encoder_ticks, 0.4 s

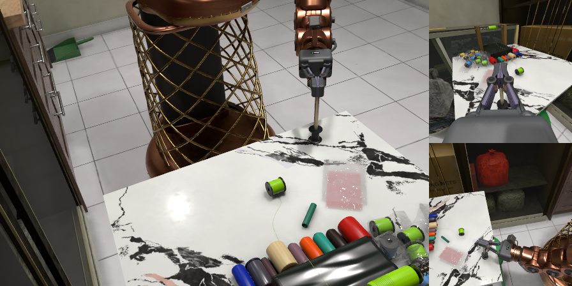R joints -4 23 -28 26 -93 24 1, 712 24 800, 86 -50 1, -50 -86 0, 0. Torso joints 523. Camera 1366 -420 1281, -75 24 -61, 38 92 -11
2003,2308,1734,2340,992,2326,2061,0,523

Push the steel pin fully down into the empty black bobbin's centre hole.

2004,2308,1733,2340,994,2325,2061,0,522
